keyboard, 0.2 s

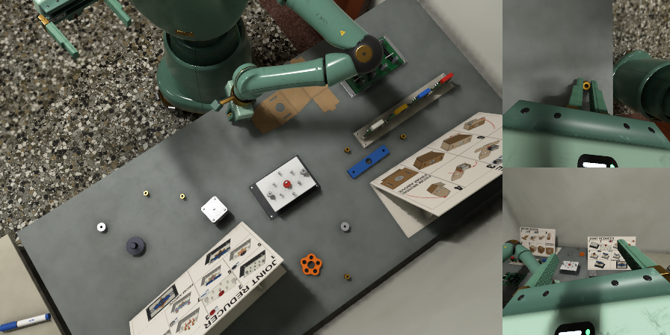R -288 722 424, 67 15 -73, -70 -22 -68, 110. L -61 1213 442, -27 96 -9, -30 0 96, 13. Base. Camera 1241, 0 98 22, 100 0 0

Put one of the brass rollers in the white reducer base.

L> d7 r30 s12 q3 x13
